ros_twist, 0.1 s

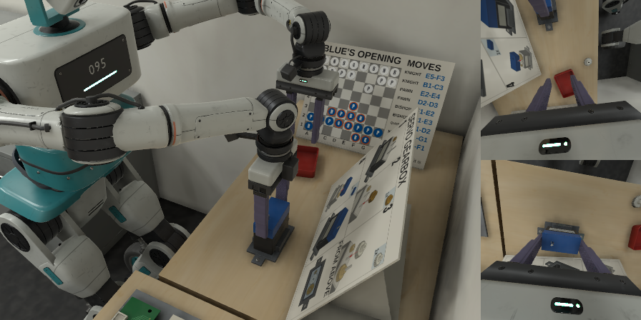R 544 12 76, 0 0 -100, 0 100 0, 89. L 525 231 144, 0 0 -100, -100 0 0, 50. Camera 793 -581 720, -38 70 -61, 89 46 -2

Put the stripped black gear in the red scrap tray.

right_twist: {linear: {x: 0.000, y: 0.001, z: 0.100}, angular: {x: 0.00, y: 0.00, z: 0.00}}
right_gripper: {position: 0.079}
left_twist: {linear: {x: 0.000, y: 0.000, z: 0.000}, angular: {x: 0.00, y: 0.00, z: 0.00}}
left_gripper: {position: 0.050}
